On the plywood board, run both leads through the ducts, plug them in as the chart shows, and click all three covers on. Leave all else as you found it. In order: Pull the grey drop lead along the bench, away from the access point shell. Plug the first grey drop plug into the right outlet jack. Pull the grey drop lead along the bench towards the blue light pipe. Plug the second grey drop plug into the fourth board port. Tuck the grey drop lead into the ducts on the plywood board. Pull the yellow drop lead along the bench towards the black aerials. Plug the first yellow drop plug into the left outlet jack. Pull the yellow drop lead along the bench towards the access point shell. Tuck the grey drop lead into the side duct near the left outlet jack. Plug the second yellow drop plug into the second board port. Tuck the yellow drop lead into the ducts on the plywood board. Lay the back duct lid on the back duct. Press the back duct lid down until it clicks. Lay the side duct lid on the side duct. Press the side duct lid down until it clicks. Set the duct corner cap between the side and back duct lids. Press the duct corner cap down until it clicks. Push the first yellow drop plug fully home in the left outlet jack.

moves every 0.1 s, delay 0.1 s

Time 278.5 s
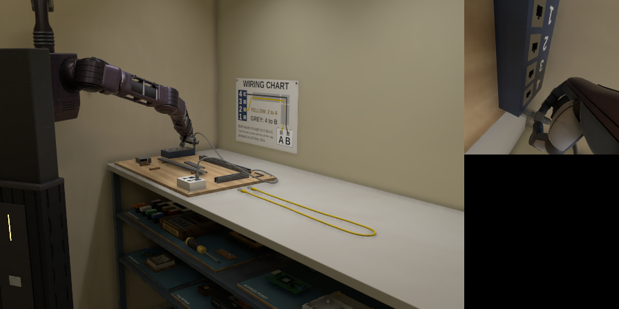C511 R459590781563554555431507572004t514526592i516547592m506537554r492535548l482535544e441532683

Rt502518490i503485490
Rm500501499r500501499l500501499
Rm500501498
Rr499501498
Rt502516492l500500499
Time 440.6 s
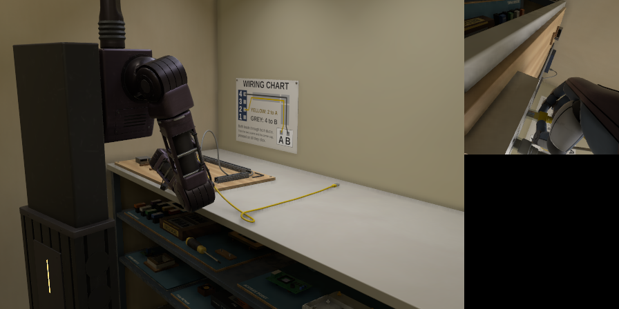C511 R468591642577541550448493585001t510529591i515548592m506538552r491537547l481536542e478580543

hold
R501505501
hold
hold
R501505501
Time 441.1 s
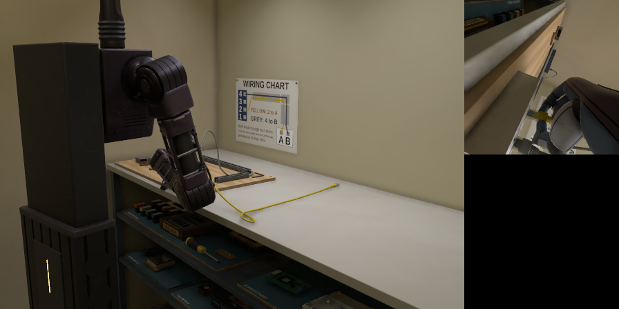C511 R468591642577541550448493585001t510530590i515548592m506538552r491537547l481536542e478580542

hold
hold
R501503501
hold
hold
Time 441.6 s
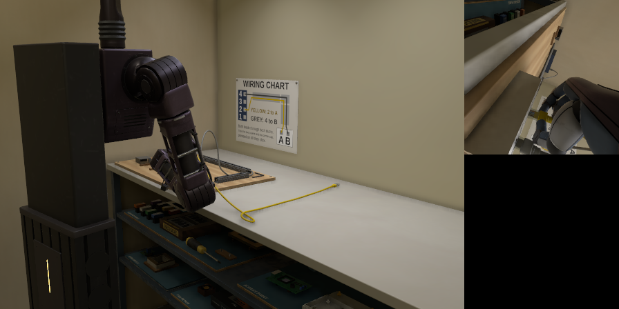C511 R468591642577541550448493585001t511530590i516548592m506538552r491537547l481536542e478581542

R500501501
R500499500
hold
hold
R500500500t508528477i507473476l500499501
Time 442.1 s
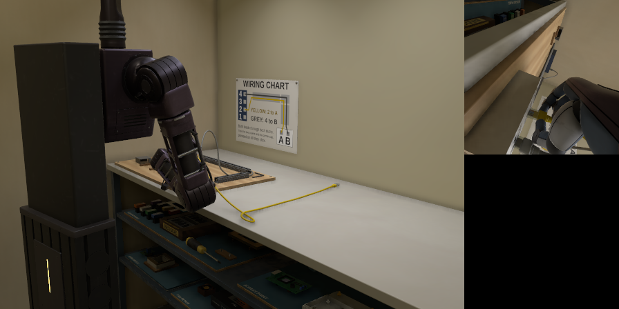C511 R468591642577541550448493585001t512530590i516548592m506538552r491537547l481536542e478581542

Rt506522484i505477483m500499503r500499502l501499502
Rt504508495i502492495m500498506r500499503
Rt502497500i499504500m500499509r500498507l501497505
Rt503495500i499506500r500499504l501498506
Ri498506500m500500505
Rt503495500i498504500r500500502l500500502
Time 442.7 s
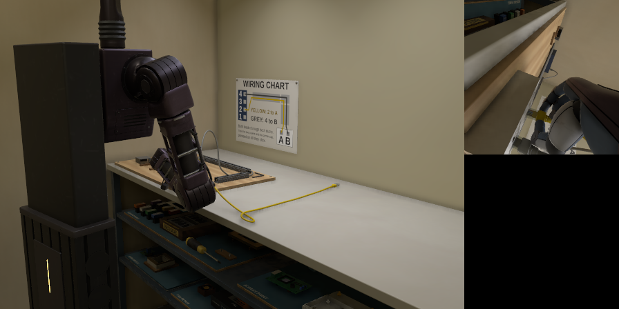C511 R468591642577541549448494585004t512528590i515551592m506537560r491535552l482532547e478580542

Rt503496500i499501500l500500501
Rt504496501
Rt504496501i500499500r500500501
hold
hold
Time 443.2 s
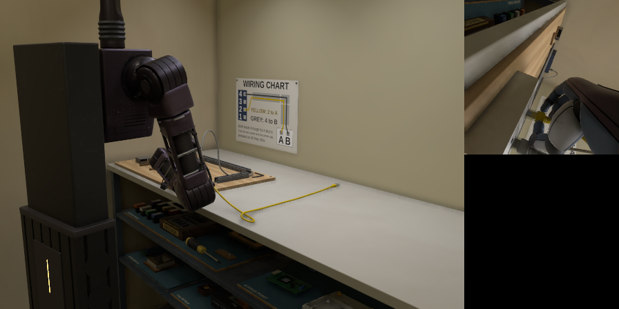C511 R468591642577541549448494585008t513525590i514554592m506536563r492535554l482532550e478580543

R501499500499498499500t504497501r500499501
R501496500498495498500
R501494499497494498500
R500493499497494497500
R500495500498496498500t498498501
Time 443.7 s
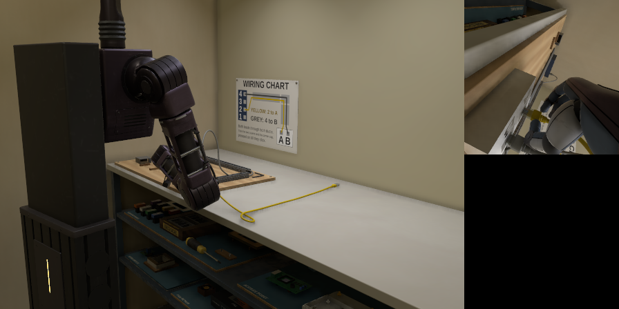C511 R468589642575541552443498582009t519524590i515554592m506536563r492534555l482532550e481580543

hold
Rt497500501
Rt497500500
Rt497501500
hold
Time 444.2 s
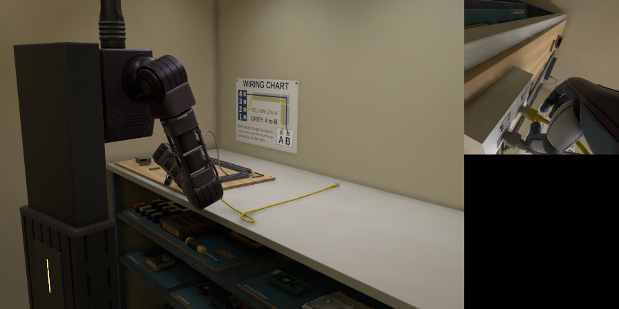C511 R468588642574540554441500581010t517523591i515554592m506536563r492534555l482532550e483579543

Rt497501499
R499499499t497502499
R498498499
hold
hold
Rt501500500
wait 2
Rt501504500i501495500
hold
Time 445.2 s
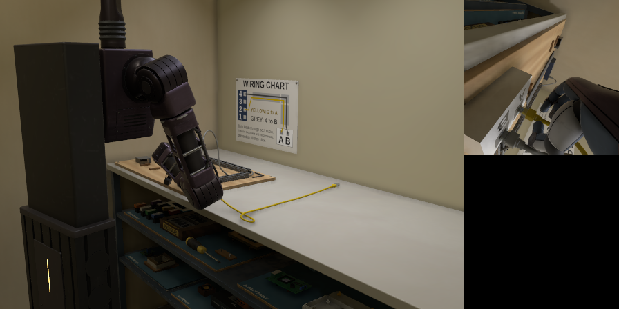C511 R467587642574540554441500581008t514525590i515554592m506536563r492534555l482532550e483579543

Ri501495500
Rt500502500i500495500
Ri500495500
Rt500502500i501495500
Rt500502498i501496497m500500499
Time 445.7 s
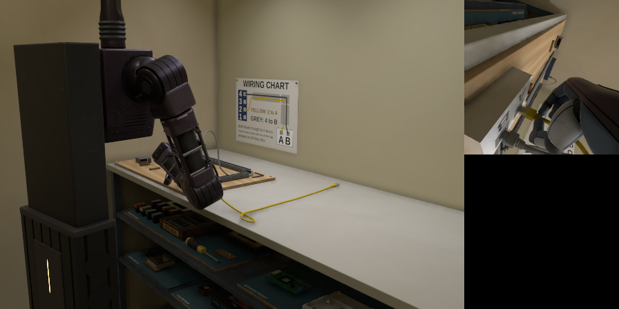C511 R467587641574540554441500581000t515529591i515547592m506536563r492534555l482532550e483579543

Rt502516491i503485489m500500498r500500498l500501499
Rt504525482i506477479m500500497l501500498
Rt504524483i505478481r500500497
Rt504525482i506478480m500500497l501500498
Rt504524482i506478480r500500498l500500498
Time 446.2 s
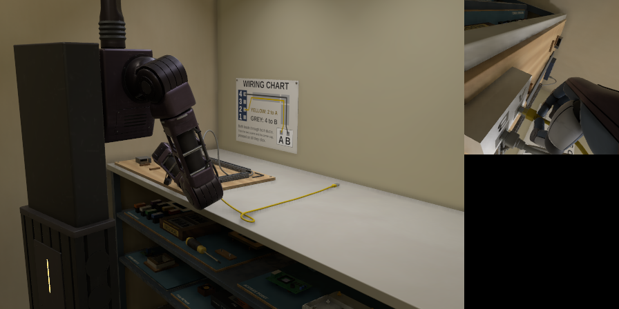C511 R467587641574541554441500581000t514530590i516545592m506537560r492534554l482533549e483579543

Rt504521486i505481484m500500497r500500498l500500498
Rt503517490i504484488r500500498l500500498
Rt502516491i503485489m500500497r500500498
Rr500500498l500501498
R500501500
R500503501m500500498r500501498
Rt503517489i504483487l500501499
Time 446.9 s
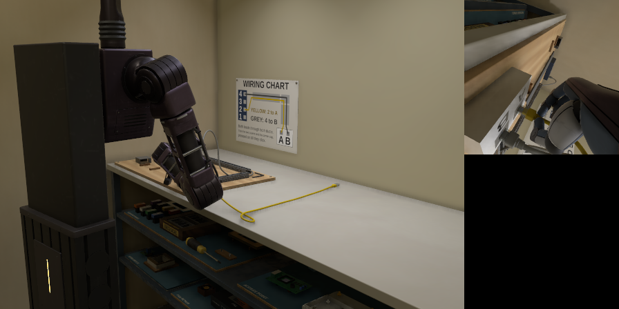C511 R467587641574540554441500581000t514530591i516545593m506537555r492533549l482533545e483579543

Rt503520487i504481485m500501498
Rt504522484i505479482r500501499l500501499
Rt505525481i506477479
Rt506528477i507475474
R499504500t506528476i508474473r499501499
R499505500t506528476
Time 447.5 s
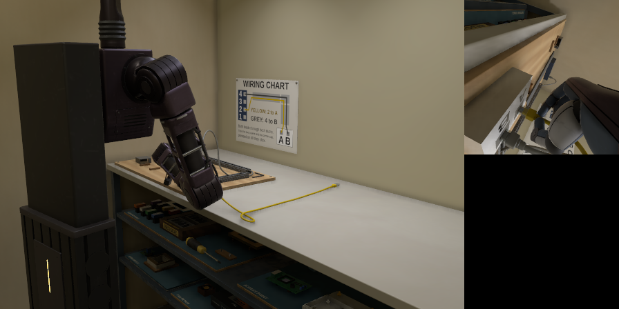C511 R467588642574540554441499581000t514530591i516545593m506538553r492535547l482535543e483579543

hold
hold
R499504501499500500500
R499505501
R500506501
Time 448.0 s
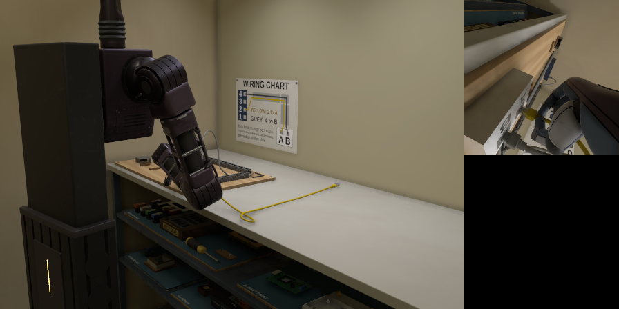C511 R467588641574540554441499581000t514532591i515546593m506538553r491536547l482535543e482579543

R500507500
hold
hold
hold
R500507500
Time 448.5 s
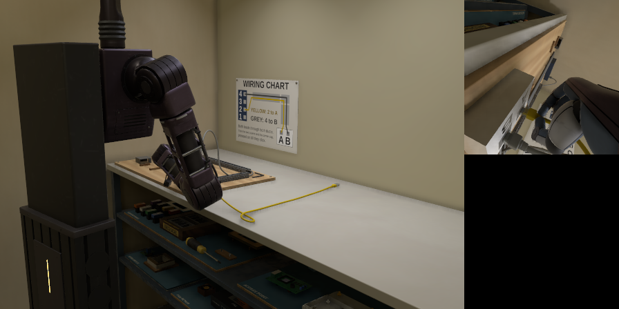C511 R467588641574540554441499581000t514532591i515546593m506538553r491536547l482535543e482579543

R501508500
Rt506527476i508472471
hold
hold
R500507500
R500508500
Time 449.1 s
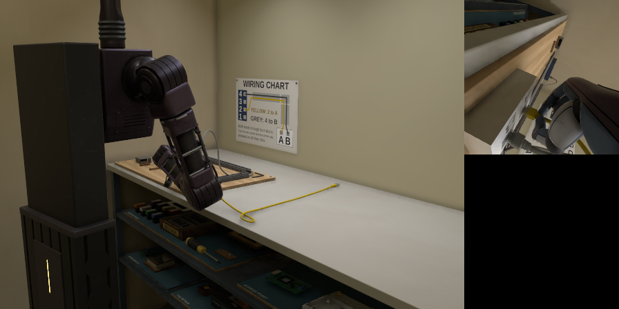C511 R468589641574540554441499581000t514533590i515547593m506538553r491536547l482535543e483579543

hold
hold
R500509501
R500510501
hold
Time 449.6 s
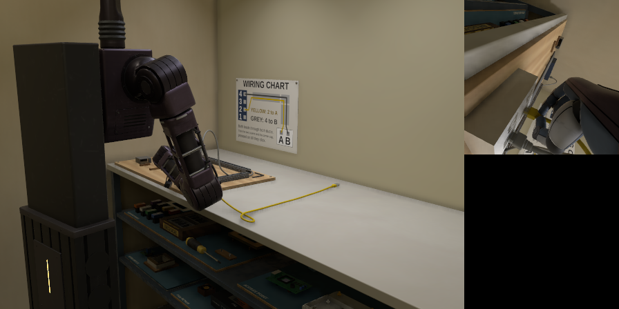C511 R468589641574540554441499581000t513533590i515548593m506538553r491536547l482535543e482579542

hold
R499511501
R499512501
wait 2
R499509501
R499506501
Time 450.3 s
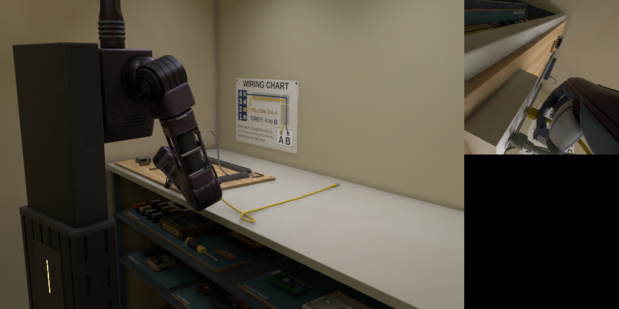C511 R468590641574539555441498581000t512533590i515548593m506538553r491536547l482535543e482579542

R499503501
R499500501
R499497501e505498503
R499494501
R499494501
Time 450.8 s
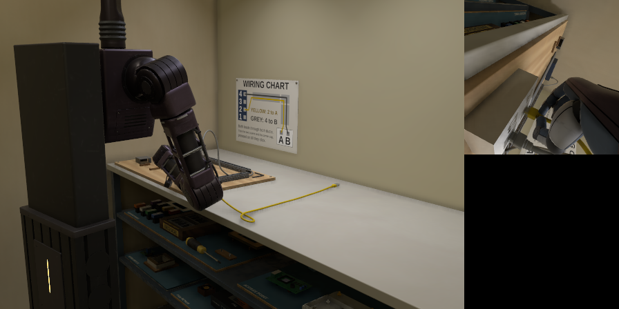C511 R468589641574541554441500581000t513533590i515548593m506538553r491536547l482535543e483579543

Rt505524479i507472474r500501500
R498496500t506526477i508471471
hold
R499500500
hold
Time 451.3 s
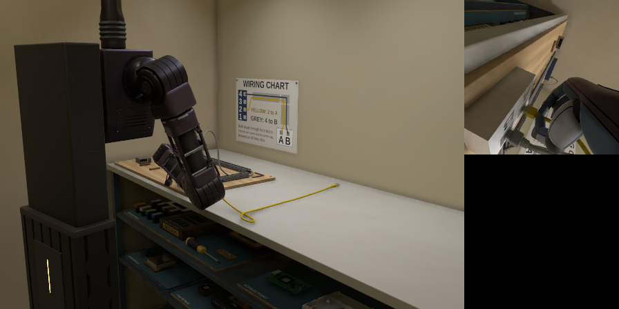C511 R468588641574541554441500581000t515534590i515548593m506538553r491536547l482535543e484579543

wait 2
Ri508472473
Rt505522483i507475478m500500501r500499501l500500501
Rt502508495i503488491m500500505r500498503l500500503
Rt500494501i500503498m500498507r501497506l500499504
Rt500491501i499507498m500499507r500499506l501498505
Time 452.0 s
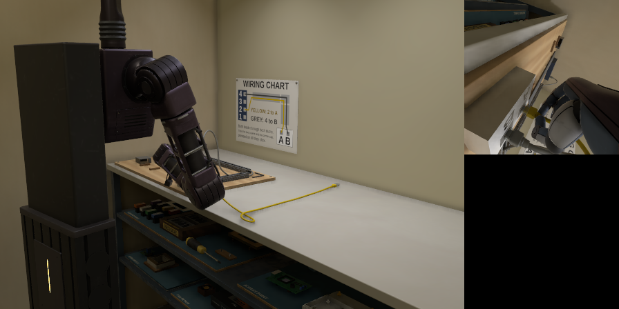C511 R468588641574540554441500581000t514533591i515547593m506537554r491535548l481535544e484579543

Rt500491500i499508499m499500503l501498504
Rm499500502r500500502l500500501
Rt500499499i500502500m500500502r500500502l500500502
Rm500500502
Ri500499500
